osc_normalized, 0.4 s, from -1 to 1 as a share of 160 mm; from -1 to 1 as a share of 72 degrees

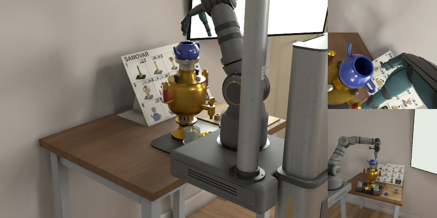R 444 -248 394, 0 -2 -100, 95 32 -1, 81, tips 13 -11 103, 17 83 106, 3 88 105. Base. Camera -633 1056 730, 65 -68 -35, -73 -69 -1

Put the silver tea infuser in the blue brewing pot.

[-0.051, -0.540, -0.236, -0.001, -0.004, -0.194, -0.76, -0.001, 0.026, 0.000, -0.001, -0.007, -0.002, 0.000, -0.014, -0.001, 0.000, 0.000, 0.000]
